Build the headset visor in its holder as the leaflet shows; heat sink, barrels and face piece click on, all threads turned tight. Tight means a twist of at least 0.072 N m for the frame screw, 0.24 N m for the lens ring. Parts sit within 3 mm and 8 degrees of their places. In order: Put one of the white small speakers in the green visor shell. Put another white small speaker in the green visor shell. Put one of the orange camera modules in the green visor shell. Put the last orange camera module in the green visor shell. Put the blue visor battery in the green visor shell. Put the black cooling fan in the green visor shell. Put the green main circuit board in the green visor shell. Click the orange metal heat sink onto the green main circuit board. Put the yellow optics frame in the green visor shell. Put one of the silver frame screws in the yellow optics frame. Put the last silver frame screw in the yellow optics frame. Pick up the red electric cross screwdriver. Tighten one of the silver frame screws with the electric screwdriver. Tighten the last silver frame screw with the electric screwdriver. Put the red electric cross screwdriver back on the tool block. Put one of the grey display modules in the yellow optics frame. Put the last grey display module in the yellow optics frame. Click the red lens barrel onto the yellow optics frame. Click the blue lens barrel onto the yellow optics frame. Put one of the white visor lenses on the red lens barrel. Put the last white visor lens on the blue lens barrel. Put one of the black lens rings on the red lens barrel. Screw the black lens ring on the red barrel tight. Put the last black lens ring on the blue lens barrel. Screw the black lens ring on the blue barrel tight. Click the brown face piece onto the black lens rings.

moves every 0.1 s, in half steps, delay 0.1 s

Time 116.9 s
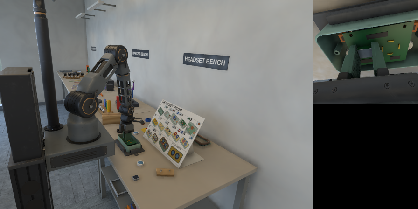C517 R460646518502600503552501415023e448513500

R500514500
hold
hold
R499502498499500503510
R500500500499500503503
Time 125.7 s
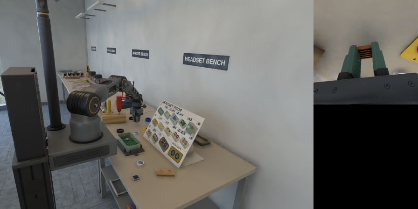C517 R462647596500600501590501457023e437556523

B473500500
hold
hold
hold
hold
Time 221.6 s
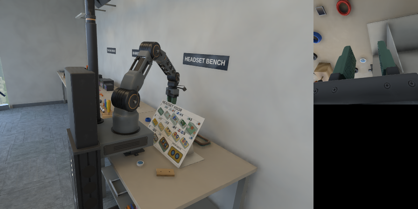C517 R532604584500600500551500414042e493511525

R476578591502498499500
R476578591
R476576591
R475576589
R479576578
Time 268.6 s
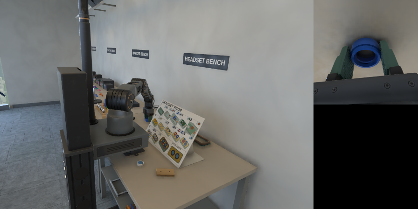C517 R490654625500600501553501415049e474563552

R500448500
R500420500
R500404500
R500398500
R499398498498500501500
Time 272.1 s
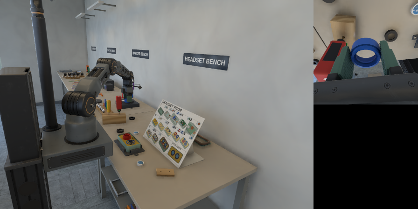C517 R449604595500600501554501416049e431526516

R521528390
R522532388496502502500
R522534388496502502500
R522534388
R523534390496500502500
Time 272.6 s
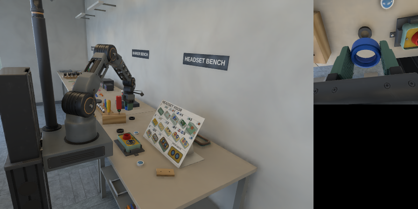C517 R456612564498600500553501415049e434510501

R521534389497500504500
R521534389
R523534390498502501500
R521534390496502502500
R521532390
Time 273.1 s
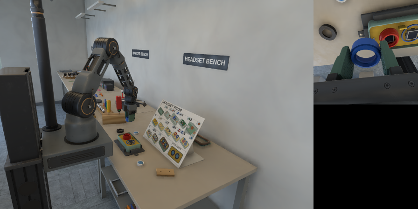C517 R462622534496600499552501414049e439504490

R521532390498500501500
R521536395499500503500
R517544415
R512552437498500501500
R506552466
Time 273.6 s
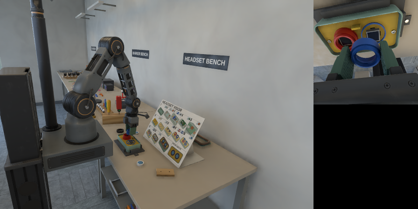C517 R467633509494600498552501414049e448505485

R504544489
R500524500
hold
R500500500
hold
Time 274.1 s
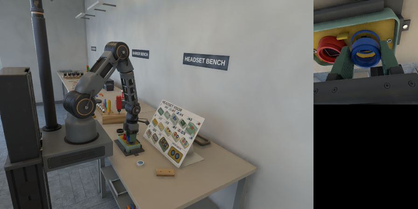C517 R467639507495600498552501414049e452509489

hold
hold
R501508502
R501516502
R501514502
R503506501
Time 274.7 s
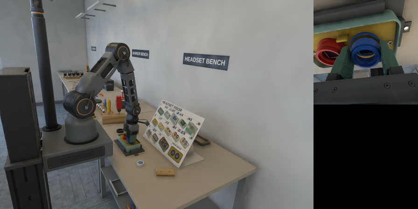C517 R467642507494600498552501414049e453511490

R502504499
R503504501499500498500
R501502502502500495500
R498502501504500494500
R500504500506500493500
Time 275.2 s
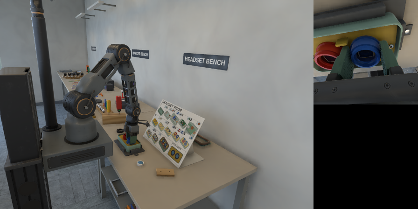C517 R468643508497600499552500414049e453511491

R500504500504500494500
hold
hold
hold
R500506500
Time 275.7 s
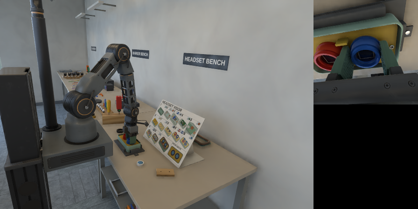C517 R468643508500600501552500414049e453511491

R500512500
R500516500
R500522500500500500500
R500526500
R500528500
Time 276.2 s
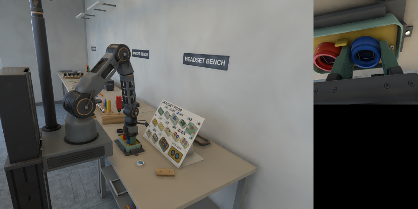C517 R468644507501600501551500414049e453511491

hold
hold
R500516500
R500510500
R500506500
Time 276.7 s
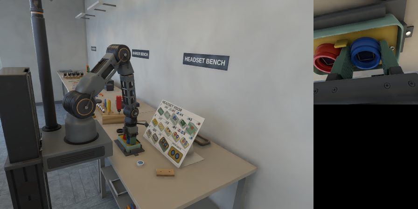C517 R468644507501600501551500414049e453512491

R500502500
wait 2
R500500500
R500498500
R500496500
R500494500
R500494500
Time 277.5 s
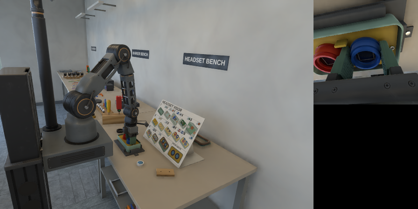C517 R468644507501600500552500414049e453511491

hold
hold
R500502500
R500504500500500500510
R501502502500500500503
hold
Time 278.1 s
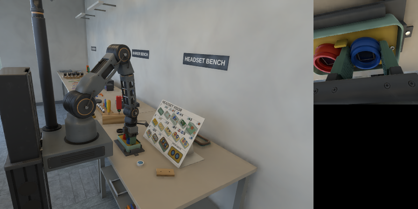C517 R468644507501600500552500414049e453512491

hold
R500500500
hold
hold
hold
R500470500
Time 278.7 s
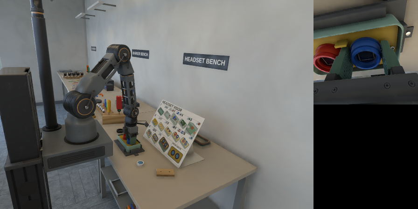C517 R468644507501600501552500414052e453512491

R501438502
R501410511
R501404530
R503436567
R506480603
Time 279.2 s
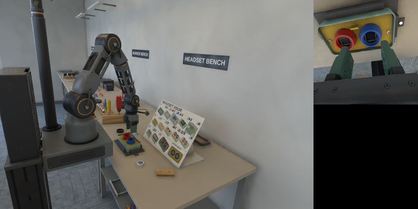C517 R468624515501600501552500414052e441500482

R508514620
R508528620500498500500
R508532620
R509536617
R507542605501498502500
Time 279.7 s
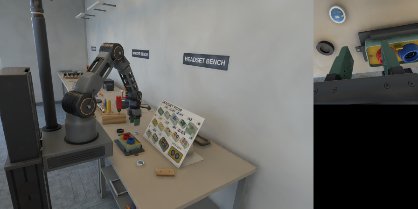C517 R470630548500600500552500415052e444514501

R505546586
R502550552
R501548517502500499500
R501530502
hold
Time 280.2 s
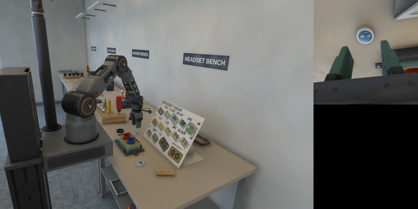C517 R471641560500600500553500415052e446526510

hold
hold
R500518500
R500536500
R500544500
R500540500
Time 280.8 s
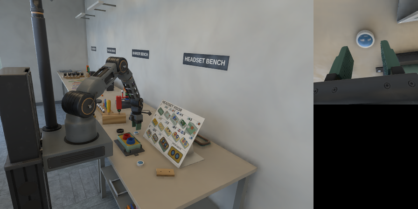C517 R471647560500600500553500415052e447531513

R500534500
R500530500
R500518500
hold
hold
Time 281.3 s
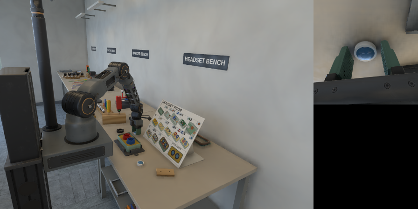C517 R471654560500600501553500415052e448535515

hold
hold
R500498500500500500481
hold
R500500500
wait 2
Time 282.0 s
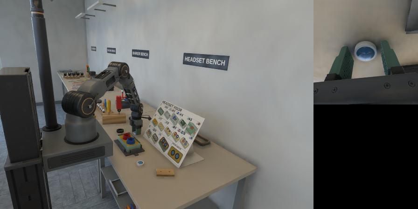C517 R471654560500600501553500415045e448535515

hold
hold
hold
R500500500500500500495
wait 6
R498476496
R496450486
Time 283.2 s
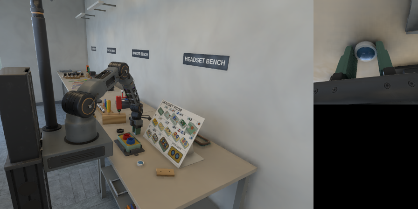C517 R471652560500600501553500415037e448534514

R488430461499500503500
R483422440498500505500
R479420428498502505500
R476428421495502504500
R473448409494502505500
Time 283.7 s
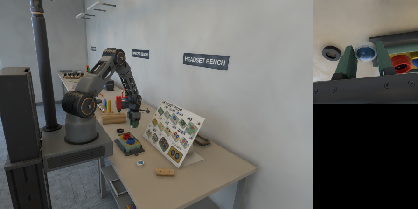C517 R466632544497600500552501415037e443513500

R471472401494502507500
R472500403496502506500
R473520415496500506500
R484532448497500504500
R493536481
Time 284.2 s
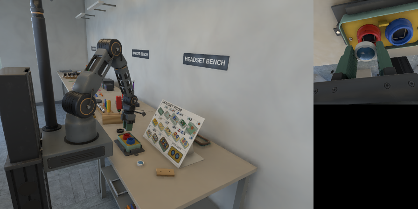C517 R459632521492600497552501414037e443506492

R498524496
hold
hold
hold
hold
R501506502
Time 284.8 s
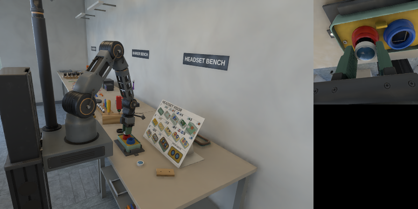C517 R459635521492600496552501414037e444508494

R501510502
R501510502
R500506500
R502504499
R502504499501500497500
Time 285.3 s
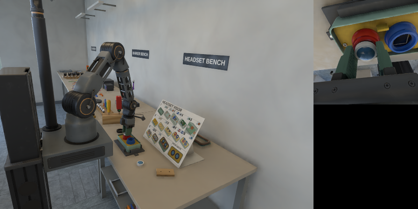C517 R459637521492600496552501414037e445509495

R500504500504500494500
R498504501505498491500
R500506500507500490500
R500506500506500493500
R500504500503500496500
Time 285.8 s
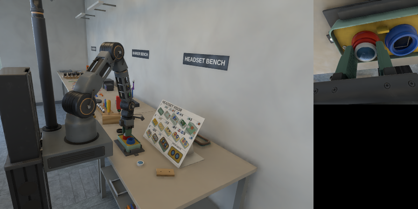C517 R459639521499600501552501415037e444509495

R500502500501500497500
R500500500
hold
R500500500500500500510
R500500500500500500503
hold
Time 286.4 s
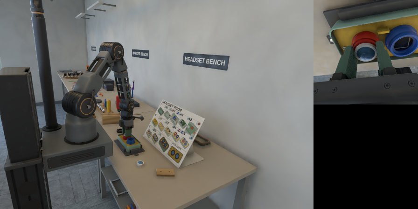C517 R459639521501600501552501415037e443509496

hold
hold
hold
hold
hold
R499484498
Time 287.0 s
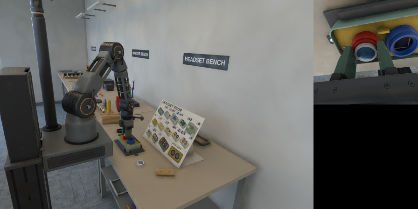C517 R459639521501600501552501415040e443509496

R499468498
R500464500
R500472500
R500484500
hold
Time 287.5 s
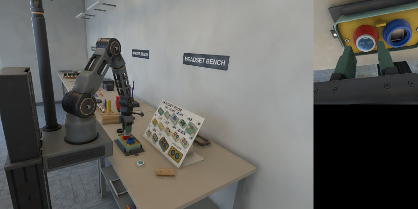C517 R459632521501600501552501415040e440504490

hold
hold
B496500500
B483500500
B468500501
B459500501
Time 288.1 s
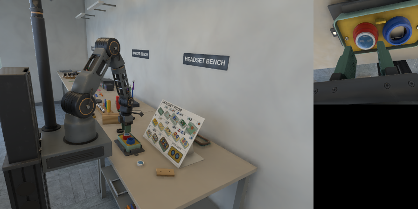C517 R457632520500600501552501415040e438504489

B458500501
B467500501
B483500500
hold
hold
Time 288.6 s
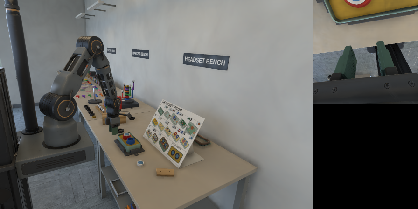C517 R440631510501600501552501415040e422504480

hold
hold
hold
R508478494500500500513
R517460481
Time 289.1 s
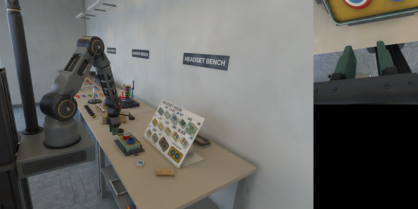C517 R441631511500600501552501415040e422503478

R545476455
R571502431
R584514421
R584516416
R583516417498498501500
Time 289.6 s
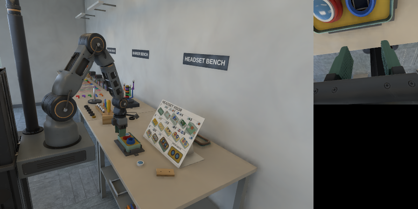C517 R458628495500600502552501415053e431502468

R585514418
R587514417
R583516417
R572524428
R559534441499498498500
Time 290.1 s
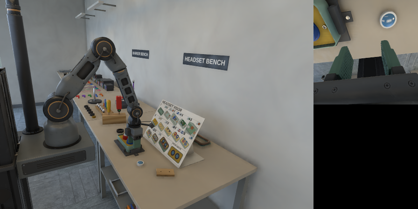C517 R480633472500600501553501415053e446508457

R535542466
R513542490
R503528501
hold
hold
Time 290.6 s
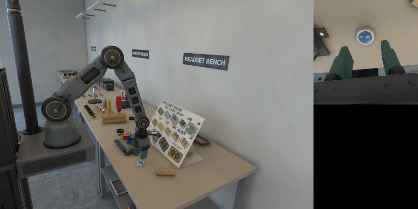C517 R487642466500600501553501415053e453514456

hold
R498518501
R498536501
R500542500
R500540500
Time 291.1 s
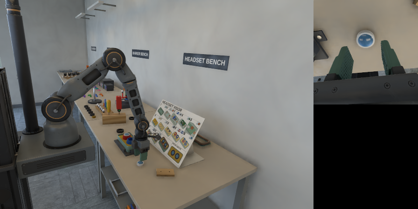C517 R486647466500600501553500415053e457518457

R500536500
R501528502
R500516500
hold
R500500500
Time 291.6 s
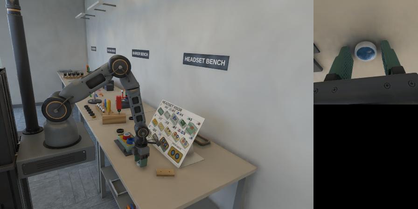C517 R486654466500600501554500416053e460523458

hold
hold
hold
R500500500500500500480
hold
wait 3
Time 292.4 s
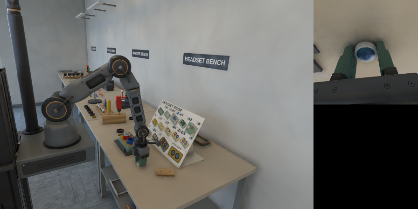C517 R486654466500600501553500415037e460523458

hold
hold
R500500500500500500495
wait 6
R496474506
R492446517
R481428540501502497500
R470422563502502495500
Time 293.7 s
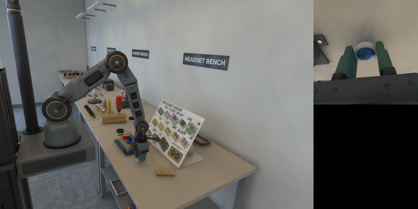C517 R484644471501600501553500415037e453515460

R463422577503500496500
R462428584503500496500
R459452592505502496500
R455476601505502496500
R456500598505500496500
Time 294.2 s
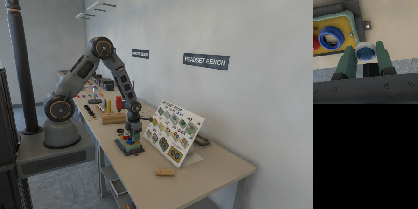C517 R473628495506600504552500415037e436505468

R461518587505500496500
R475532556
R491538522502502499500
R499526503
R500510500
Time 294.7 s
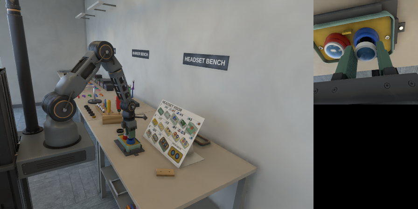C517 R467635508509599506552500414037e435510477

hold
hold
R502500499
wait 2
R500506500
R502510499500498500500
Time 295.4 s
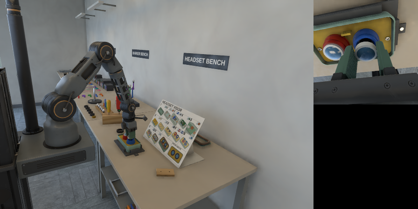C517 R467636507509599506551500414037e436510478

R503510501
R500506500
R497504499
R497504499499500503500
R500504500496500506500
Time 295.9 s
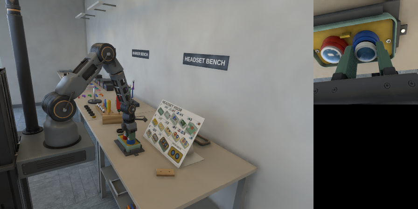C517 R467638508508600505552501415037e437511479

R502506499495500509500
R502506499495500509500
R500506500495500509500
hold
hold
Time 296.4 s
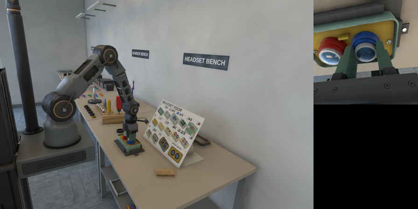C517 R468639508501600501552501415037e439514480

R500500500500500500500
hold
R500500500500500500510
R500500500500500500503
hold
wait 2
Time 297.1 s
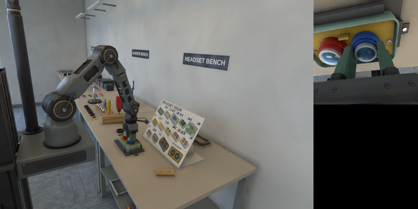C517 R468639508501600501552501415040e439514480

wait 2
R499474503500498500500
R494450511500490500529
R479456541500462500500
R465478572498434501500
R460494589498420501500
